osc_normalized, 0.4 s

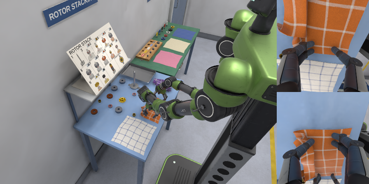R 437 -315 22, -3 0 -100, -100 -1 3, 44, tips 0 -31 145, 12 31 147, -12 30 147. L 439 -121 22, 2 0 -100, -100 0 -2, 44, tips 0 31 146, 12 -30 146, -12 -30 146. Base. Camera 149 736 1153, 30 -65 -70, -90 -44 2

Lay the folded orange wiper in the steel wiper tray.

[-0.006, 0.000, -0.042, 0.000, 0.000, 0.000, 0.30, 0.000, 0.000, 0.000, 0.000, 0.000, 0.000, 0.000, 0.000, 0.000, 0.000, 0.003, -0.041, 0.000, 0.000, 0.000, 0.30, 0.000, 0.000, 0.000, 0.000, 0.000, 0.000, 0.000, 0.000, 0.000, 0.000, 0.000, 0.000]
